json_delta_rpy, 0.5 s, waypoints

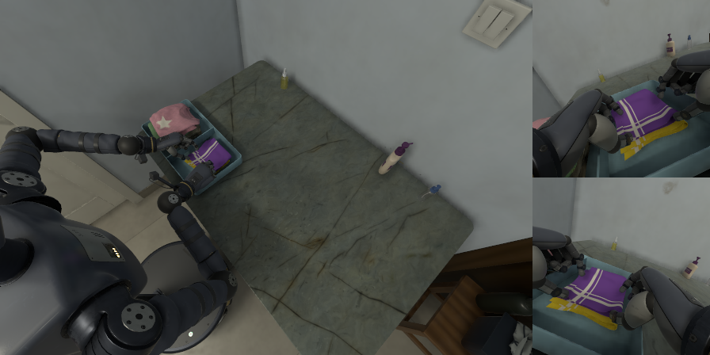R 482 82 49, 45 31 -84, 90 -17 41, 24, tips 15 19 124, 15 74 125, 6 44 74, -10 41 64, -22 40 57. L 502 186 50, 29 -46 -84, -90 17 -41, 24, tips 15 -20 124, 15 -74 125, 6 -44 72, -10 -41 64, -21 -40 56. Base. Camera 298 -391 876, 33 29 -90, 63 -78 -2

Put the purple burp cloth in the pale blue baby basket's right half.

{"right": {"position": {"x": -2.2, "y": 0.5, "z": -1.1}, "rotation": {"roll": 1.0, "pitch": 2.2, "yaw": -0.4}, "grip": 0.24, "thumb": {"thumb_x": 0.0, "thumb_y": 1.0, "thumb_z": 0.0}, "index": {"index_x": -0.1, "index_y": -1.2, "index_z": 0.9}, "middle": {"middle_x": 0.0, "middle_y": 0.1, "middle_z": 0.8}, "ring": {"ring_x": 0.0, "ring_y": -1.0, "ring_z": 1.0}, "little": {"little_x": 0.0, "little_y": 0.0, "little_z": 2.0}}, "left": {"position": {"x": -1.9, "y": 0.0, "z": -1.1}, "rotation": {"roll": 0.3, "pitch": 1.8, "yaw": 0.0}, "thumb": {"thumb_x": 0.3, "thumb_y": 0.1, "thumb_z": -0.2}, "index": {"index_x": 0.0, "index_y": 1.0, "index_z": 0.0}, "middle": {"middle_x": 0.0, "middle_y": -0.1, "middle_z": 2.5}, "ring": {"ring_x": 0.0, "ring_y": 0.0, "ring_z": 2.0}, "little": {"little_x": -0.2, "little_y": 0.0, "little_z": 2.8}}}
